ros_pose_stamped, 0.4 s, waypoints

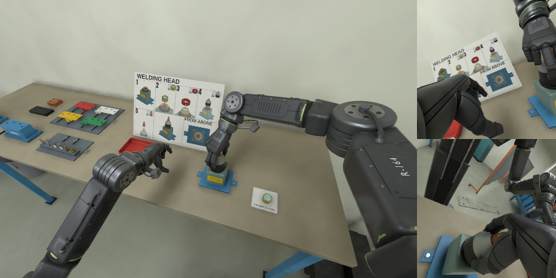R 502 -82 126, 0 0 -100, -65 76 0, 46, tips 13 10 104, 21 68 105, 5 68 105, -8 36 47, -18 35 42. L 505 89 141, 20 -36 -91, -95 16 -28, 37, tips 13 -5 105, 12 -73 106, 5 -37 63, -9 -34 56, -18 -33 50. Base. Head -6 45. Camera 134 -8 604, 70 -7 -71, -11 -99 0
right_pose: {position: {x: 0.5015, y: -0.0815, z: 0.1257}, orientation: {x: -0.349, y: 0.937, z: 0.001, w: 0.001}}
right_gripper: {position: 0.0456}
right_thumb: {thumb_x: 0.0126, thumb_y: 0.0099, thumb_z: 0.1044}
right_index: {index_x: 0.0208, index_y: 0.0679, index_z: 0.1052}
right_middle: {middle_x: 0.0053, middle_y: 0.0684, middle_z: 0.1053}
right_ring: {ring_x: -0.0084, ring_y: 0.0360, ring_z: 0.0466}
right_little: {little_x: -0.0183, little_y: 0.0350, little_z: 0.0423}
left_pose: {position: {x: 0.5046, y: 0.0891, z: 0.1412}, orientation: {x: 0.613, y: -0.761, z: 0.211, w: 0.036}}
left_gripper: {position: 0.0374}
left_thumb: {thumb_x: 0.0128, thumb_y: -0.0049, thumb_z: 0.1047}
left_index: {index_x: 0.0125, index_y: -0.0733, index_z: 0.1057}
left_middle: {middle_x: 0.0051, middle_y: -0.0366, middle_z: 0.0625}
left_ring: {ring_x: -0.0086, ring_y: -0.0336, ring_z: 0.0558}
left_little: {little_x: -0.0182, little_y: -0.0326, little_z: 0.0501}
base: {forward: 0.0000, left: 0.0000, turn_left: 0.000}
head: {pan: -0.105, tilt: 0.787}

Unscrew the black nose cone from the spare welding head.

right_pose: {position: {x: 0.5023, y: -0.0815, z: 0.1261}, orientation: {x: -0.288, y: 0.958, z: 0.001, w: 0.001}}
right_gripper: {position: 0.0513}
right_thumb: {thumb_x: 0.0125, thumb_y: 0.0063, thumb_z: 0.1044}
right_index: {index_x: 0.0202, index_y: 0.0713, index_z: 0.1052}
right_middle: {middle_x: 0.0051, middle_y: 0.0714, middle_z: 0.1054}
right_ring: {ring_x: -0.0086, ring_y: 0.0354, ring_z: 0.0472}
right_little: {little_x: -0.0180, little_y: 0.0351, little_z: 0.0423}
left_pose: {position: {x: 0.5047, y: 0.0891, z: 0.1411}, orientation: {x: 0.613, y: -0.761, z: 0.211, w: 0.036}}
left_thumb: {thumb_x: 0.0129, thumb_y: -0.0050, thumb_z: 0.1047}
left_index: {index_x: 0.0121, index_y: -0.0732, index_z: 0.1055}
left_middle: {middle_x: 0.0051, middle_y: -0.0370, middle_z: 0.0628}
left_ring: {ring_x: -0.0087, ring_y: -0.0340, ring_z: 0.0556}
left_little: {little_x: -0.0178, little_y: -0.0326, little_z: 0.0498}
